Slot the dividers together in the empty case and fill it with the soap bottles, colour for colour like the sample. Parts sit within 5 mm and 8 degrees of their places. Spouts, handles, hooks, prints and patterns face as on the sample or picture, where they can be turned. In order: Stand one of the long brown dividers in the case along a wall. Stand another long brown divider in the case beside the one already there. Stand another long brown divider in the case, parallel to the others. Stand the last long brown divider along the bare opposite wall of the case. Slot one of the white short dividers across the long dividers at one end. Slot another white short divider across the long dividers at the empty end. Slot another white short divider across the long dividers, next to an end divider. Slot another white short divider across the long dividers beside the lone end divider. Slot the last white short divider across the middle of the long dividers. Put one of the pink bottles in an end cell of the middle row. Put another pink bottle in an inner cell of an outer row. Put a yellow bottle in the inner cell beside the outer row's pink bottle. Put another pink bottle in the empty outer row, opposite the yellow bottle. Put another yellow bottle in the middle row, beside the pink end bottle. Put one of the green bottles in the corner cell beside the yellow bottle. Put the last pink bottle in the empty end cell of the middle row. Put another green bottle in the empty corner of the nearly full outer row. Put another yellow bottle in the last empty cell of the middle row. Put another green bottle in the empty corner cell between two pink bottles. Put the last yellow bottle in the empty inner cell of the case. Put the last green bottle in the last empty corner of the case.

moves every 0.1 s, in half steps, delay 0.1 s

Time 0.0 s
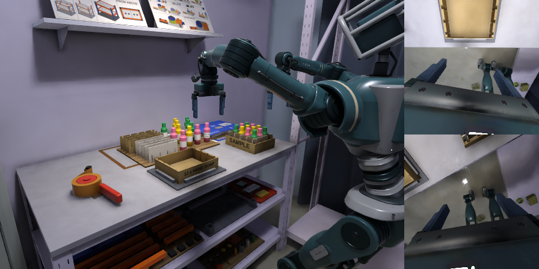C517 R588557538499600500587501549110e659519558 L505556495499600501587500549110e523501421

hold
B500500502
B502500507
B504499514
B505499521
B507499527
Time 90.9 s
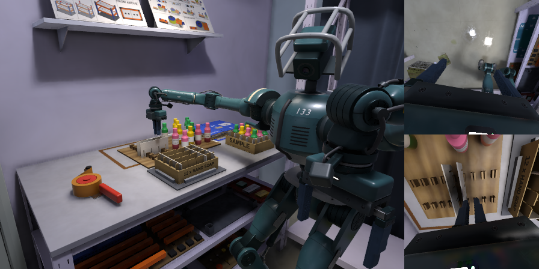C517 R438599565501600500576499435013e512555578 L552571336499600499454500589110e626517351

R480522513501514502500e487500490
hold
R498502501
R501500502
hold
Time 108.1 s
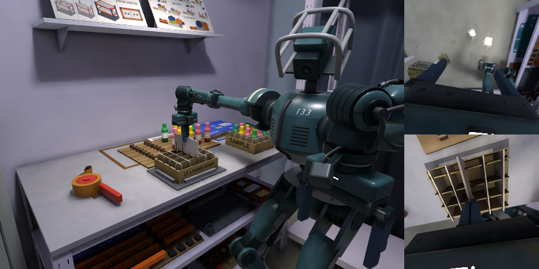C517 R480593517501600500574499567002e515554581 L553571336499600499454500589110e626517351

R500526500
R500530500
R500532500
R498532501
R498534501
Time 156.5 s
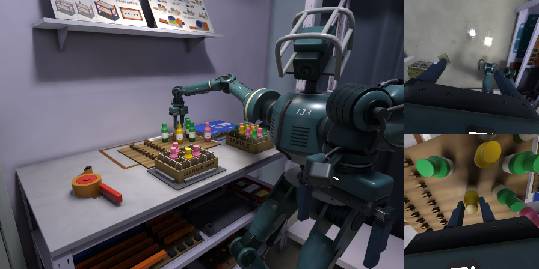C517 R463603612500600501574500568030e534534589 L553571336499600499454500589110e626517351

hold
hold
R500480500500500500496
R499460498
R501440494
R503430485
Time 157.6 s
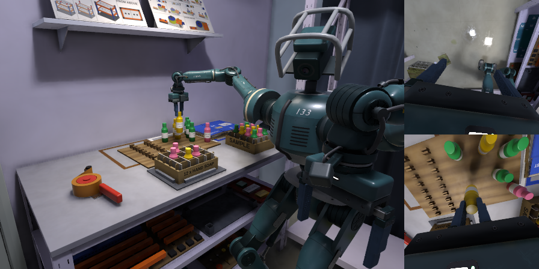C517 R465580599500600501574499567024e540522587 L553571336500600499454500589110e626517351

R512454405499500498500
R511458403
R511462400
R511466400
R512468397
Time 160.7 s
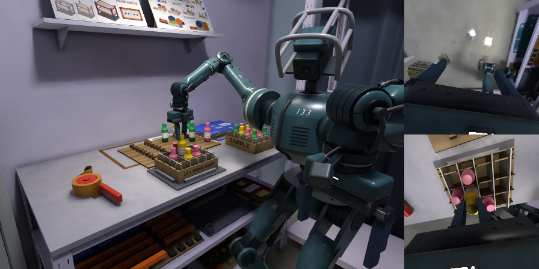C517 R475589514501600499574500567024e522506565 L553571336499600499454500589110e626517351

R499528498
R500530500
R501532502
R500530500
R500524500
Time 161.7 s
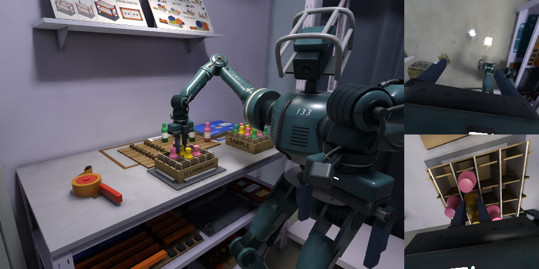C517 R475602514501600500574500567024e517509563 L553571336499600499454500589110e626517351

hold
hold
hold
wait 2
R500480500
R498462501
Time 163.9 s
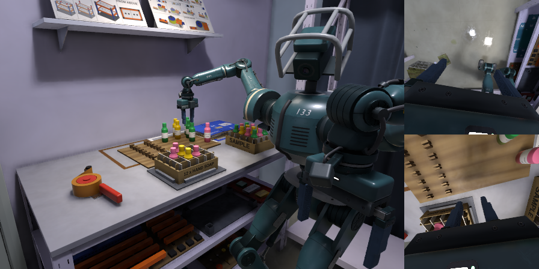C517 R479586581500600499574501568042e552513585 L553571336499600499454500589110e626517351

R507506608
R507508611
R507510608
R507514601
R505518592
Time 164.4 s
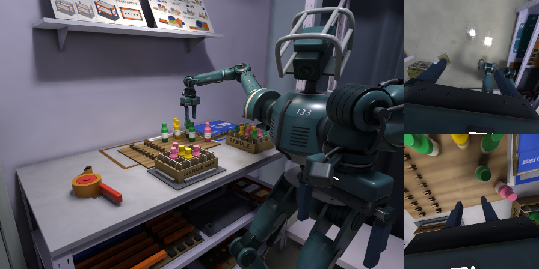C517 R481589610501600499574500568042e552519589 L553571336499600499454500589110e626517351

R504520568
R502518542
R500510520501502502500
R499504506
R499500498500500500500
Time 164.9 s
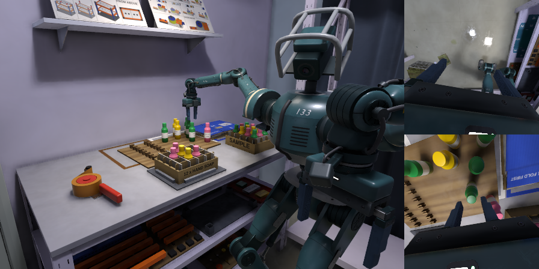C517 R482593624500600500574500567042e549525591 L553571336499600499454500589110e626517351

R499500498
hold
R500502500
R500512500
R500524500501500502500
R500534500
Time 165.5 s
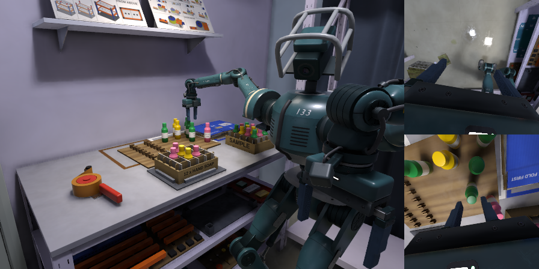C517 R482594624500600500574500567042e548526591 L553571336499600499454500589110e626517351

R500536500502500499500
R498532501
R500526500
R500514500
hold
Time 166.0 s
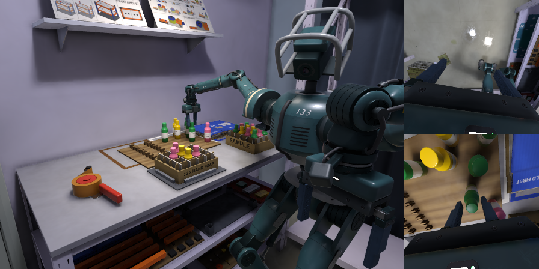C517 R482603624501600501574499568042e547528592 L552571336499600499454500589110e626517351

hold
R500500500500500500479
hold
hold
hold
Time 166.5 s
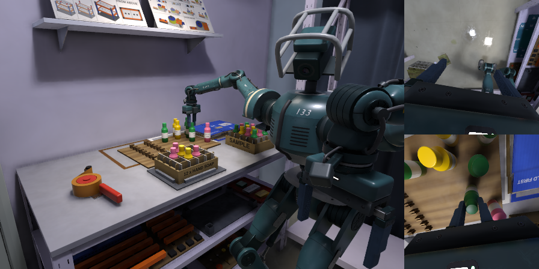C517 R482603624501600501574499567025e547528592 L553571336499600499454500589110e626517351

hold
hold
R500480500500500500496
R500458497
R500434493
R498420481
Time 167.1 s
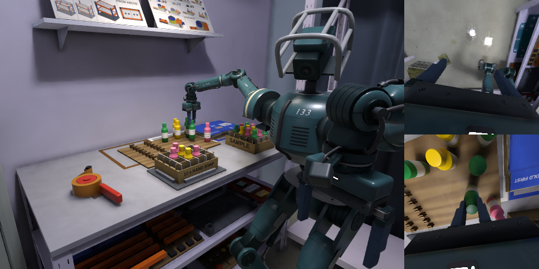C517 R482597623501600501574499567024e548527591 L552571336499600499454500589110e626517351

R498416458
R497424431
R497434414
R495444408
R493452402
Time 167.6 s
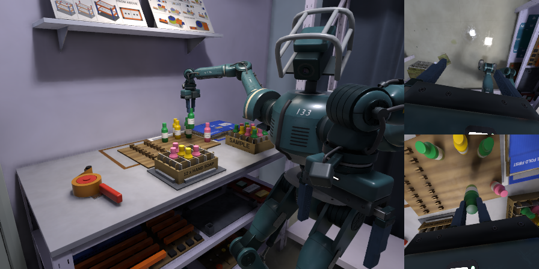C517 R481576607500600501574499567024e553517587 L553571336500600499454500589110e626517351

R493458399
R495462398e501468479
R493466396e497468477
R492470395e491476482
R492474395e484496495
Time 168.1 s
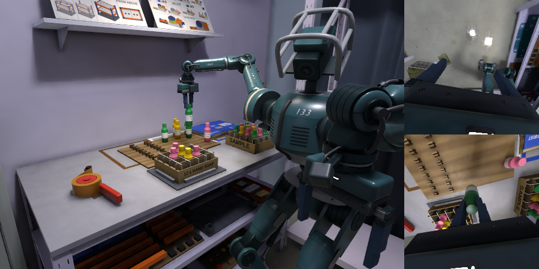C517 R479566579500600501574499567024e555507582 L553571336500600499454500589110e626517351

R492476395e478498494
R492478395
R494480394499500498500
R493484392e458492482
R493488392e454492480
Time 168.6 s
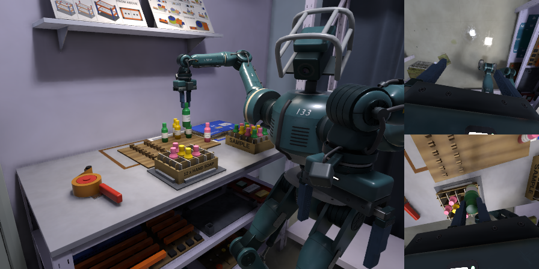C517 R477559549501600501574499567024e548504577 L553571336500600499454500589110e626517351

R491492393e452490474
R491494391e449488466
R491498391e445492462
R491506391e441492457
R491516393e436500456
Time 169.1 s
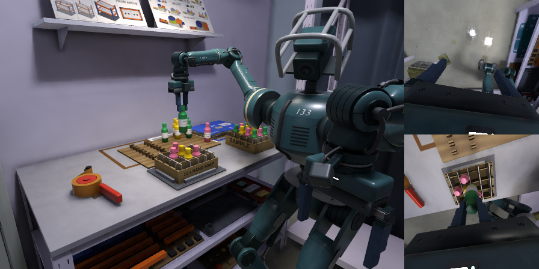C517 R476558519501600500574499567024e534501569 L553571336500600499454500589110e626517351

R491530401e434512460
R491546416e439520464
R493562445e449526479
R495572474e465526494
R497562492
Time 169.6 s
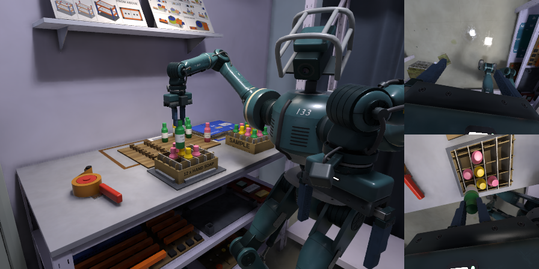C517 R474570498501600500574499567024e518503558 L552571336499600499454500589110e626517351

R497544500
R498522501
hold
hold
hold
R500508500
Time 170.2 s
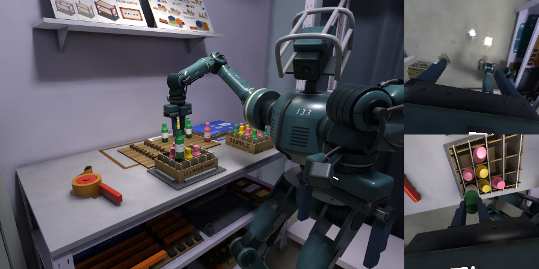C517 R474578498501600499574500567024e515506558 L553571336499600499454500589110e626517351

R500518503
R500524503
R498522501
R500522500
R500524500
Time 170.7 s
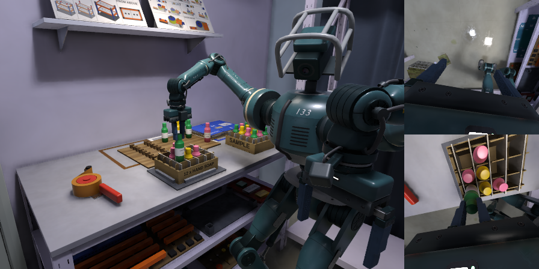C517 R474584498501600499574500567024e514508558 L552571336499600499454500589110e626517351

R500528500
R500530500
R500532500
R500530500
R500530500
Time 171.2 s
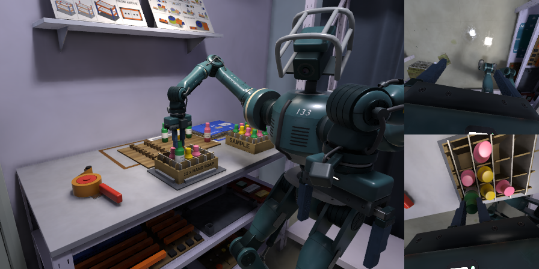C517 R474592498501600499574500567024e511510557 L552571336499600499454500589110e626517351

R500530500
R500530500
R500530500
R500526500
R500520500
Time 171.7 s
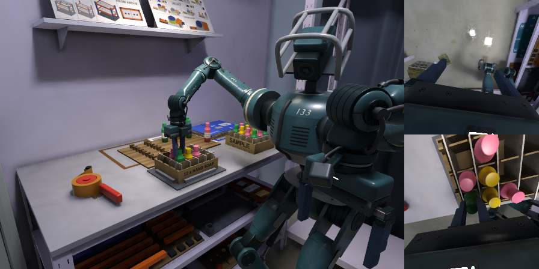C517 R474600498501600499574500567024e509512556 L552571336499600499454500589110e626517351

R500510500
hold
hold
R500500500
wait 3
R500500500500500500511
hold
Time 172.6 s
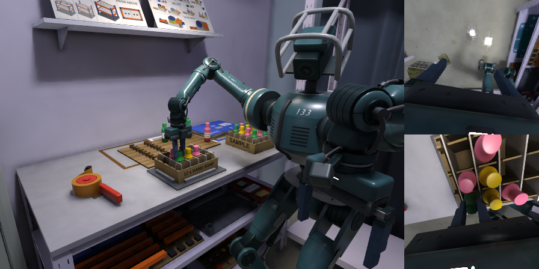C517 R474602498501600499574500567024e508512555 L553571336499600499454500589110e626517351

hold
hold
hold
hold
R500484500
R498466501
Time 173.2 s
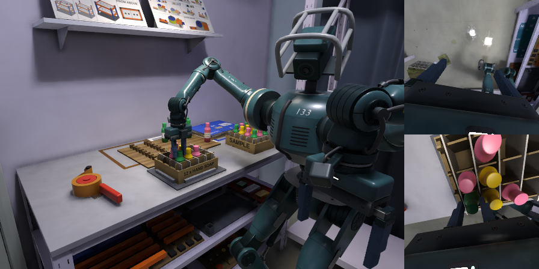C517 R474602498501600499574499567035e508512555 L552571336499600499454500589110e626517351

R500446507499498498500
R506434518499498498507
R513434546500500500500
R519446574
R524460593
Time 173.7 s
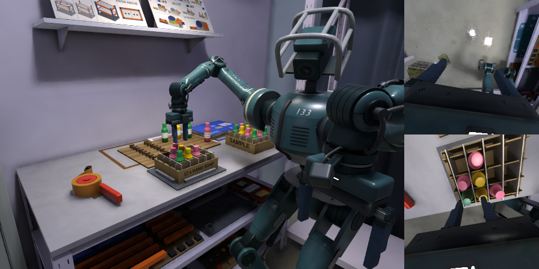C517 R476586505501600499574500567042e515511563 L553571336499600499454500589110e626517351

R527474598
R524484593
R523492586e557542554
R524496583e565516538
R525496584503502500500e573500529
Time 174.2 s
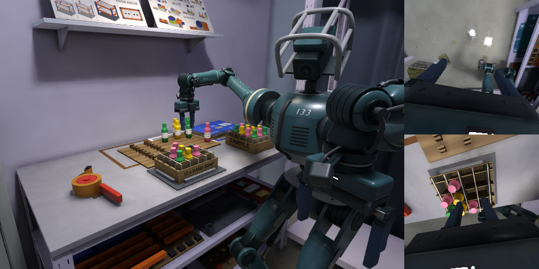C517 R482580529501600498573500568042e531524584 L552571336499600499454500589110e626517351

R523500588e580486522
R525502594e584478514
R527502600e585478508
R528504602
R528506602
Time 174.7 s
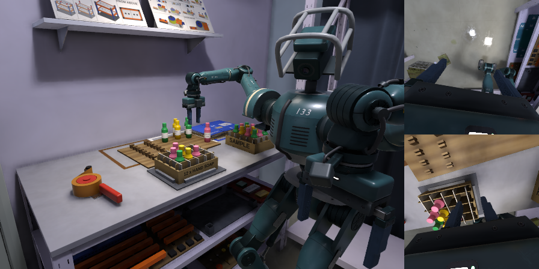C517 R489580555501600499574500567042e553521590 L553571336499600499454500589110e626517351

R527508600
R527508600
R526510599
R526512599
R526514599500500500500
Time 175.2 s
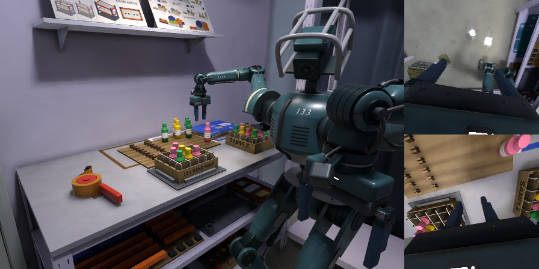C517 R496583583501600499574500567042e570521590 L553571336499600499454500589110e626517351

R526516599
R526518599
R527520598
R524522590
R521524580
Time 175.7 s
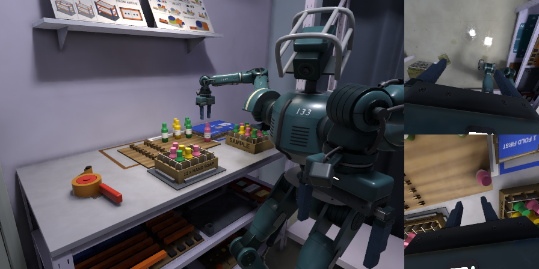C517 R503588610501600499574500567042e576525591 L553571336499600499454500589110e626517351

R514524557
R508520534
R503512513
hold
R500500500
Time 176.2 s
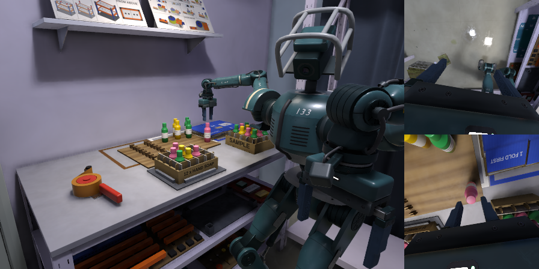C517 R506593621501600500574500568042e575528592 L553571336499600499454500589110e626517351

hold
R500502500
R499512498
R498524497501500502500
R497532500
R500536500
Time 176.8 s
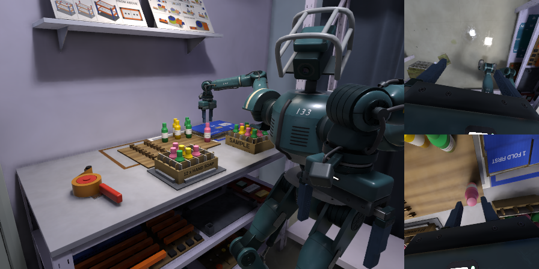C517 R506596621500600500574500567042e575529593 L552571336499600499454500589110e626517351

R499532498
R499524498
R500512500
hold
R500500500
